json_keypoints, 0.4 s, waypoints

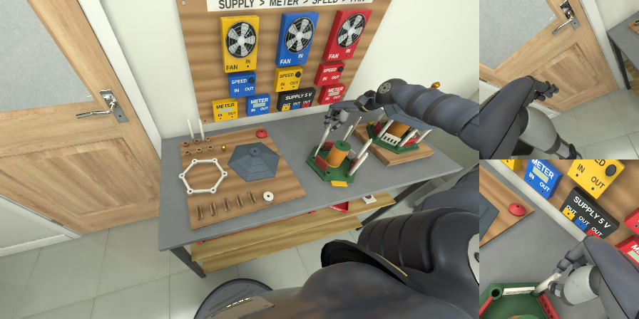R 490 -596 140, 0 14 -99, 100 7 1, 3, tips 15 33 124, 16 58 126, 7 44 67, -10 41 59, -22 41 53. L 420 340 312, 0 0 -100, -100 0 0, 96, tips 15 12 123, 21 -106 124, 4 -106 125, -13 -107 122, -28 -104 102. Base. Camera 121 -32 597, 59 -27 -76, -41 -91 0
{"right": {"points": [490.0, -613.2, 258.4, 478.7, -597.1, 139.5, 501.6, -595.5, 139.8], "thumb": [15.1, 32.8, 124.2], "index": [15.9, 57.7, 126.0], "middle": [6.6, 43.7, 66.8], "ring": [-9.6, 41.4, 59.0], "little": [-21.6, 40.6, 53.4]}, "left": {"points": [420.5, 340.0, 432.2, 362.5, 339.9, 312.2, 478.5, 340.0, 312.2], "thumb": [15.1, 12.0, 123.1], "index": [21.1, -105.7, 124.2], "middle": [4.0, -106.3, 125.3], "ring": [-12.5, -106.8, 121.6], "little": [-28.1, -104.4, 102.2]}, "base": [0.0, 0.0, 0.000]}

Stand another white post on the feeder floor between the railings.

{"right": {"points": [490.0, -613.3, 269.2, 475.0, -597.4, 150.2, 505.1, -595.3, 150.5], "thumb": [15.2, 27.3, 124.4], "index": [14.8, 63.0, 126.1], "middle": [6.6, 43.6, 66.6], "ring": [-10.0, 41.4, 59.5], "little": [-21.3, 40.4, 53.9]}, "left": {"points": [420.5, 339.8, 432.2, 362.6, 339.7, 312.2, 478.6, 339.8, 312.3]}, "base": [-0.2, 0.0, 0.000]}
